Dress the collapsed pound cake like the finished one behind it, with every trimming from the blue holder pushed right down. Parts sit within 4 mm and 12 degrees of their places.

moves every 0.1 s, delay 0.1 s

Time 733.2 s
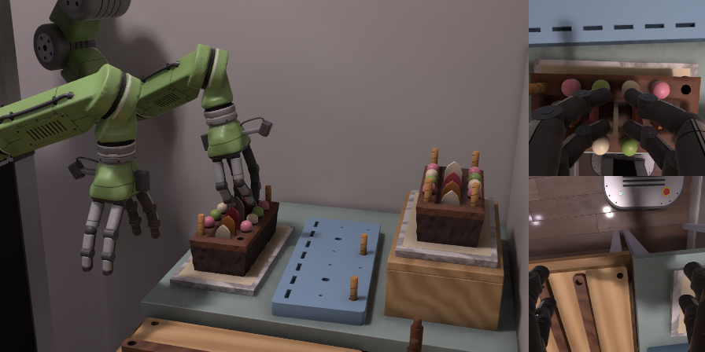C519 R443619508500600500536500593126t518426647i518574647m482574647r482426647e369574522 L491616558525597493472500404011t518514647i518486647m482486646r482514646e418579609

L501482498
L513485486499499498500
L526492471499499496500
L537502459499499495500
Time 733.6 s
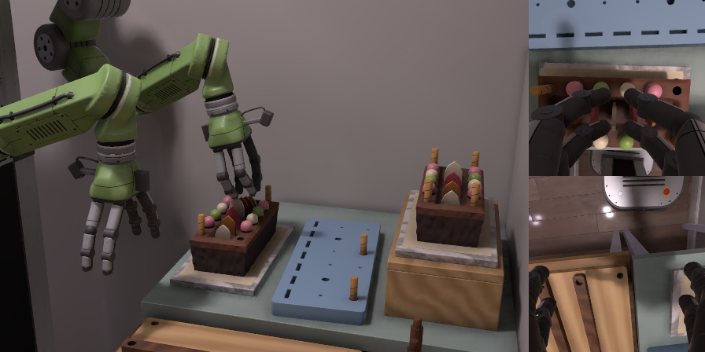C519 R443619508500600500536500593126t518426647i518574647m482574647r482426647e369574522 L492611556526596492472500404011t518514647i518486647m482486646r482514646e421577607

L543507452498499493500
L546511449497499492500
L545512449497499491500
L544513449497499491500
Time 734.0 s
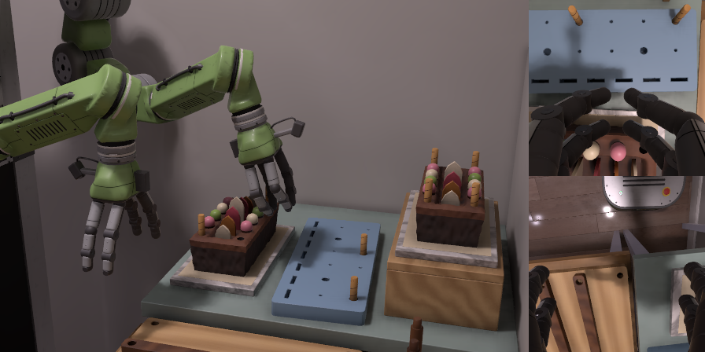C519 R443619507500600500536500593126t518426647i518574647m482574647r482426647e369574522 L512614535534593491474500403011t518514647i518486647m482486646r482514646e438576590

L544513449497499491500
L544514450497498491500
L542513453497499491500
L534511461497499492500
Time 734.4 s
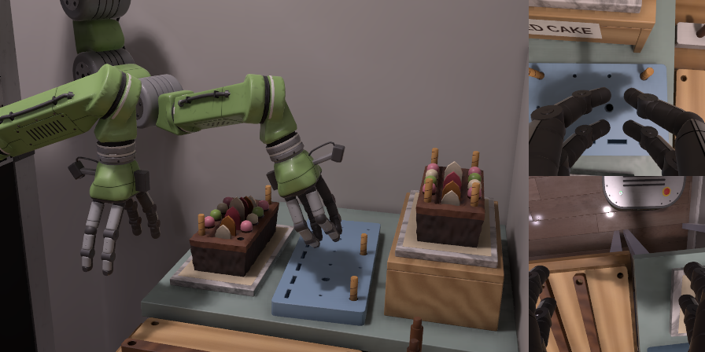C519 R443619508500600500536500593126t518426647i518574647m482574647r482426647e369574522 L529619517543590490476501403011t518514647i518486647m482486646r482514646e448573578

L525508471497500493500
L513504485498500495500
L504500495
hold
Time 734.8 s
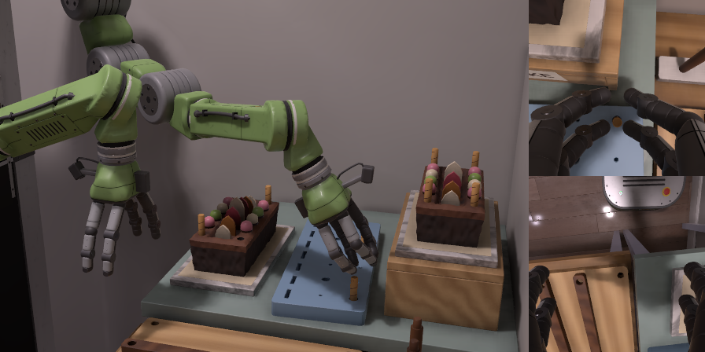C519 R443619507500600500536500593126t518426647i518574647m482574647r482426647e369574522 L540623504551585488477500403011t518514647i518486647m482486646r482514646e455569568

hold
hold
hold
L500501501
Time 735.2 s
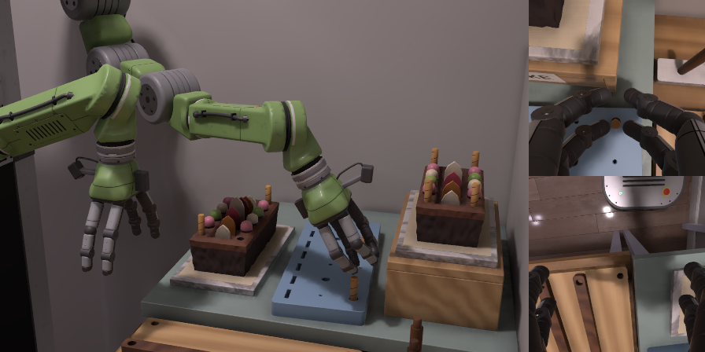C519 R443619508500600500536500593126t518426647i518574647m482574647r482426647e369574522 L540623504551585488477500403011t518514647i518486647m482486646r482514646e455569568

hold
hold
hold
L500508501t500504500i500496500m500497500r500503500e501496500
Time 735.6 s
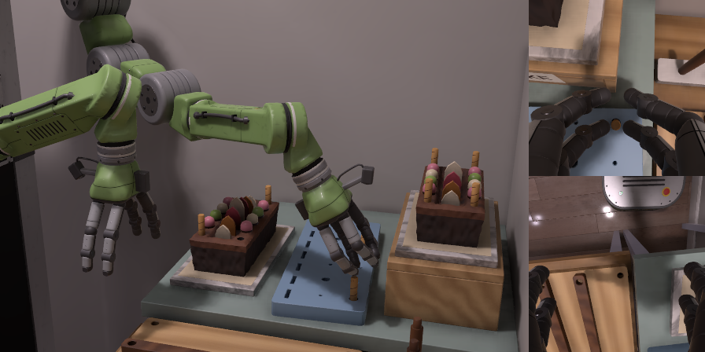C519 R443619507500600500536500593126t518426647i518574647m482574647r482426647e369574522 L540623504551585488477500403011t518514647i518486647m482486646r482514646e455569568

L500516501
L500516502
L499511501
L500505501
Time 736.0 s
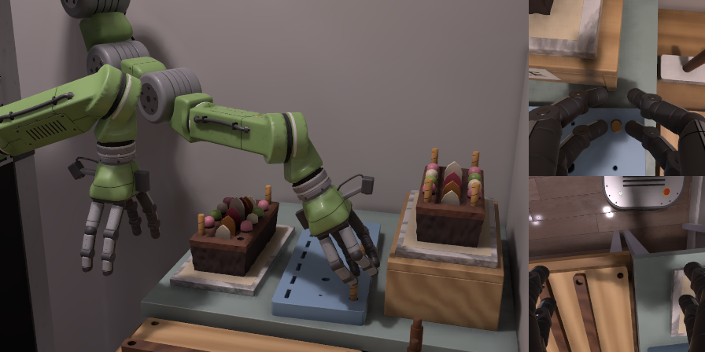C519 R443619507500600500536500593126t518426647i518574647m482574647r482426647e369573522 L540628504551585488477500403019t518518647i518483647m482483646r482517646e456569568

hold
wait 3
L499499501
L498498501
hold
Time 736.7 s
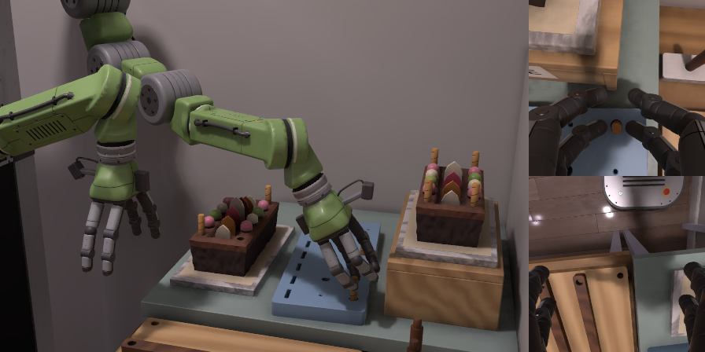C519 R443619507500600500536500593126t518426647i518574647m482574647r482426647e369573522 L540630504551585488477500403019t518518647i518482647m482483646r482517646e456569568

hold
hold
Lt500497500i500503500m500502500r500498500
Lt500495500i500505500m500504500r500495500
Lt500495500i500505500
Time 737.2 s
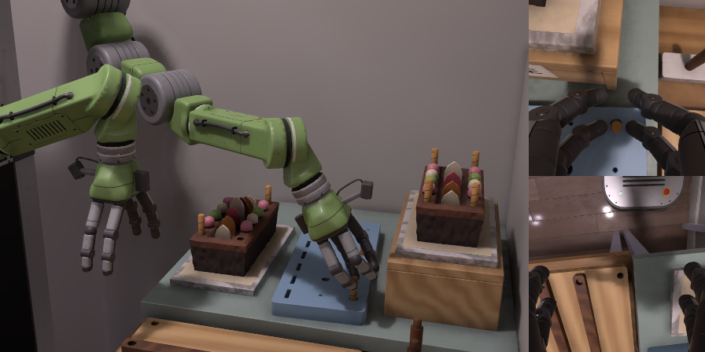C519 R443619507500600500536500593126t518426647i518574647m482574647r482426647e369573522 L540629504551585488477500403018t518517647i518483647m482483646r482517646e456569568

Lt500495500i500505500m500504500r500495500
Lt500495500i500505500m500504500r500495500
Lt500495500i500505500m500505500r500498500
Lt500495500i500506500m500499500r500501500
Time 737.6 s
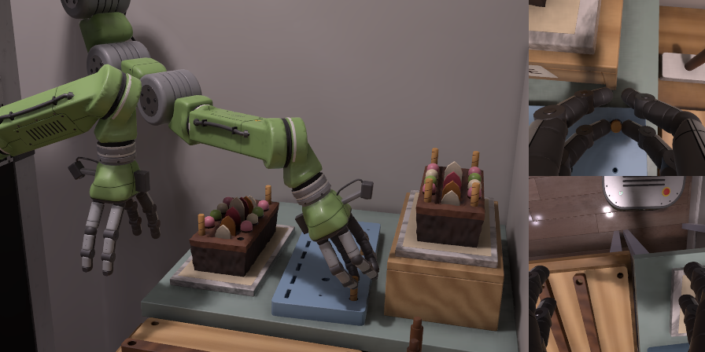C519 R443619507500600500536500593126t518426647i518574647m482574647r482426647e369573522 L540629504551585488477500403004t518510647i518490647m482487647r482512647e456569568

Lt500495500i500506500m500499500
L500498501t500498499i500504498m500506498r500493498
L501488501t500496497i500507496m500511496r500489496
L499476502t500497498i500505497m500509498r500491498
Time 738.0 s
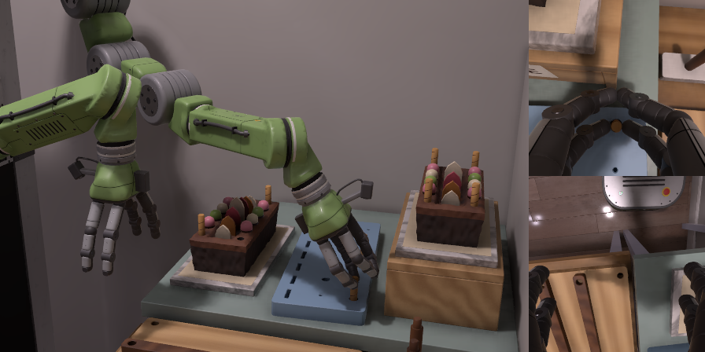C519 R443619507500600500536500593126t518426647i518574647m482574647r482426647e369573522 L540629504551585488477500403000t518506647i518493647m482487647r482513647e456569568

L488470508
L473472517m500507498
L458476527500501500500
L448478533500502500500
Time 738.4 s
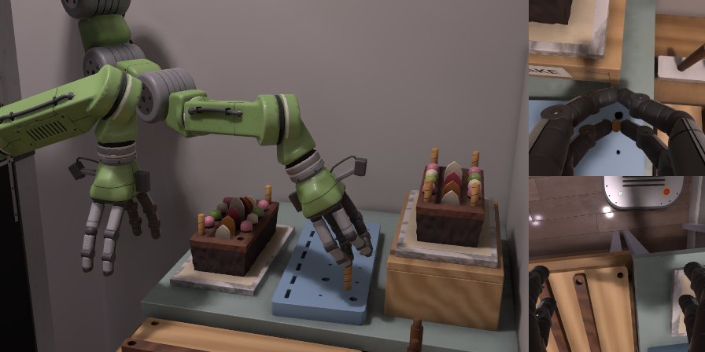C519 R443619507500600500536500593126t518426647i518574647m482574647r482426647e369573522 L536619507552585488477500403000t518507646i518494646m482489647r482511647e451570572

L442481537r500493497
L441484538501501500500
L441486538501502501500
L444488536501502501500
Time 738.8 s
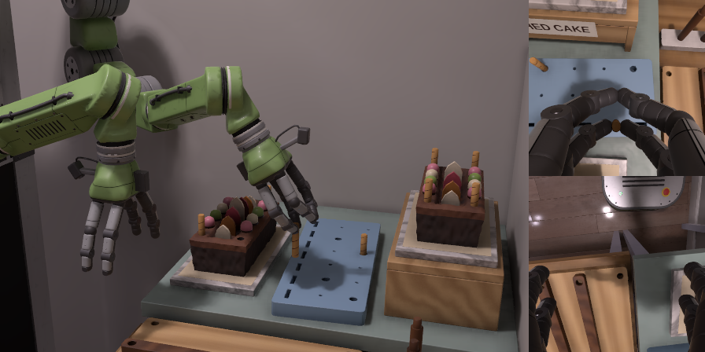C519 R443619508500600500536500593126t518426647i518574647m482574647r482426647e369573522 L510610523552584486474500403000t518506646i518494646m482489647r482511647e429577593

L454490529
L465494522501501501500
L480501512i500504498
L492507505
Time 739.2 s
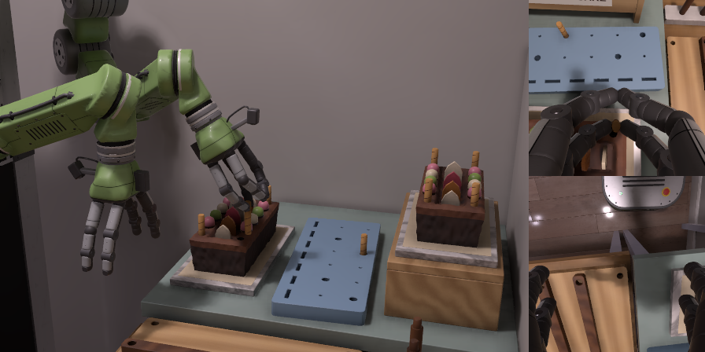C519 R443619508500600500536500593126t518426647i518574647m482574647r482426647e369573522 L494606533552584484472500404000t518506646i518494646m482489647r482511647e421577603

hold
hold
hold
L499500501
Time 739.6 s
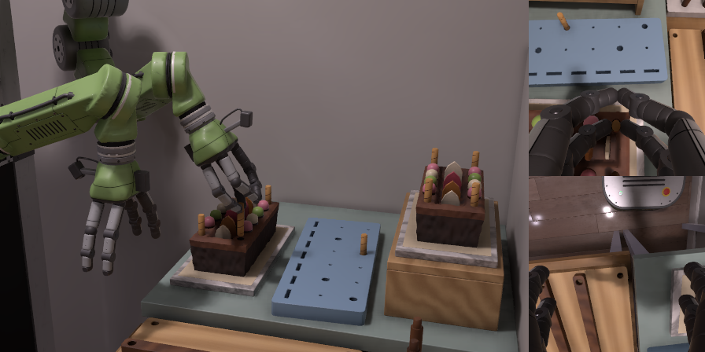C519 R443619508500600500536500593126t518426647i518574647m482574647r482426647e369573522 L493608534551585485472500404000t518506646i518494646m482489647r482511647e420578604

Li500504498
hold
hold
L499502500t500498498
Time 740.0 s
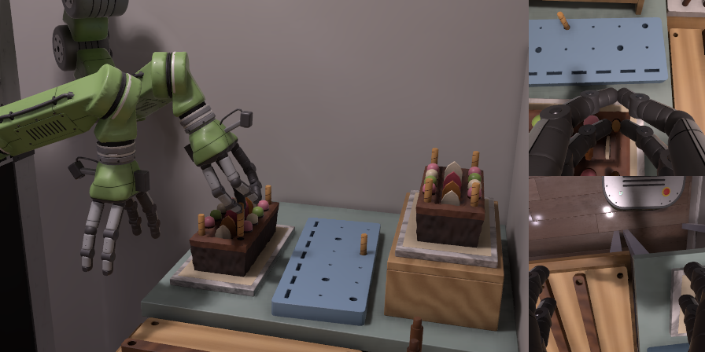C519 R443619508500600500536500593126t518426647i518574647m482574647r482426647e369573522 L492608534551585485472500404000t518506646i518493646m482489647r482511647e420578604

L499503501
L499504501t500498499
L499506501
L499511500i500503499
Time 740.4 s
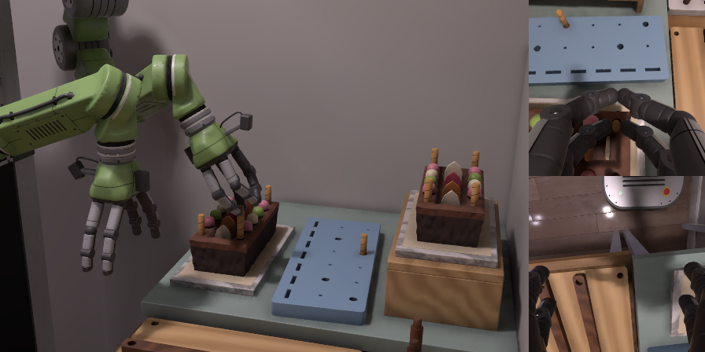C519 R443619508500600500536500593126t518426647i518574647m482574647r482426647e369573522 L492610534551585485472500404000t518507646i518494646m482489647r482511647e419578605

Re500499500 L499516500e499509502
L500515501
L500511501
hold
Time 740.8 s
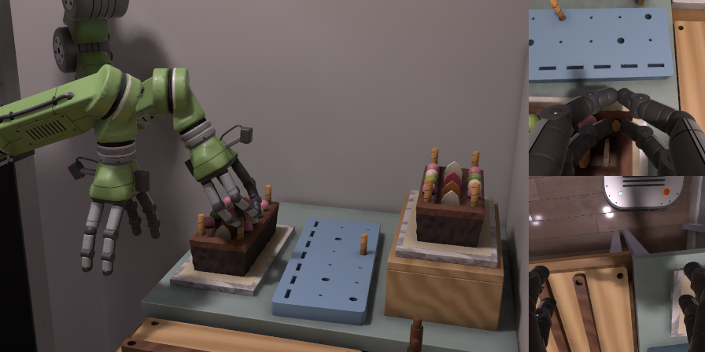C519 R443619508500600500536500593126t518426647i518574647m482574647r482426647e369573522 L492616534551585485472500404000t518507646i518494646m482489647r482511647e419581605

hold
hold
L499502500
hold
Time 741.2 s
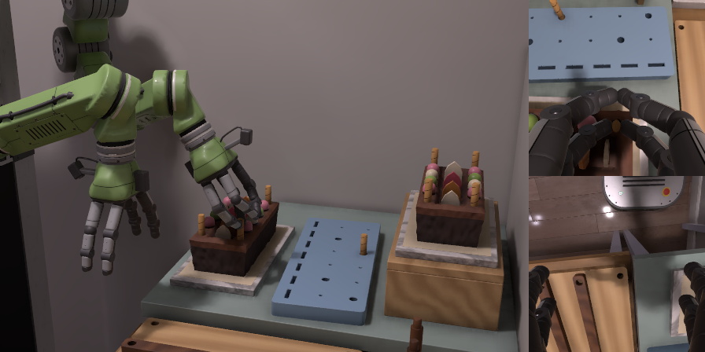C519 R443619508500600500536500593126t518426647i518574647m482574647r482426647e369573522 L492616534551585485472500404000t518507646i518493646m482489647r482510647e419581606

Lt500501499i500500499m500503498r500497498
Lt500508500i500493500m500498499r500503499
Lt500511501i500488501m500494500r500507500
Lt500510501m500494500r500507500
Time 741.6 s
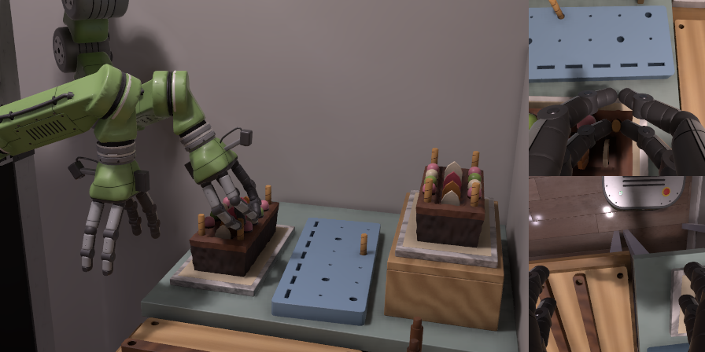C519 R443619508500600500536500593126t518426647i518574647m482574647r482426647e369573522 L492617534551585485472500404004t518511646i518490646m482488646r482512646e419581605

hold
Lt500502500r500502500
Lt500499500i500500499
Lt500499500
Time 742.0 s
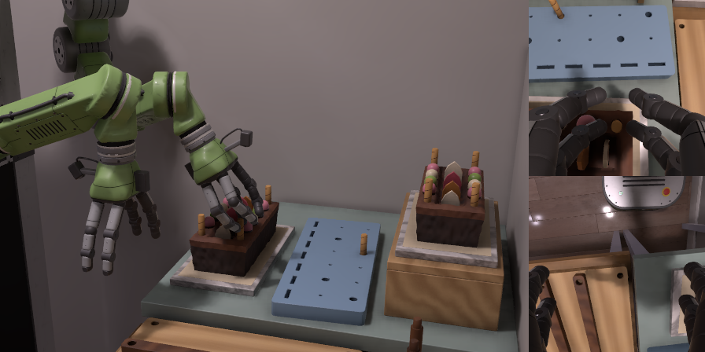C519 R443619508500600500536500593126t518426647i518574647m482574647r482426647e369573522 L492617534551585485472500404020t518518647i518482647m482482646r482518646e419581606

L500498501
L500496501
L499489501
L502483501i500500501
